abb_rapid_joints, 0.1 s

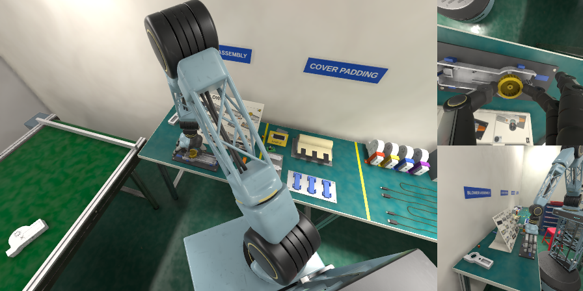R joints -19 42 -11 117 30 16 -80, 652 105 866, 11 3 -99, 46 88 8, 44, tips 0 -35 174, 30 98 175, 0 33 176, -30 95 176. Torso joints 570. Camera 9 177 1716, 59 -21 -78, -33 -94 0
MoveAbsJ [-19.2,42.3,-11.4,117.3,30.4,16.4,-80.0], vmax, fine, tool0;
g_MoveTo 44.4;
Set_thumb [0.0,-34.6,174.3];
Set_index [30.3,98.3,175.2];
Set_middle [0.0,33.1,175.8];
Set_ring [-30.3,94.7,175.9];
Set_torso [570.4];

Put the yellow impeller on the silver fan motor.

MoveAbsJ [-18.9,42.9,-11.0,117.0,30.5,16.3,-80.1], vmax, fine, tool0;
g_MoveTo 29.6;
Set_thumb [0.0,-21.0,171.9];
Set_index [30.3,97.9,175.4];
Set_middle [0.0,10.1,170.3];
Set_ring [-30.3,94.8,175.9];
Set_torso [568.9];
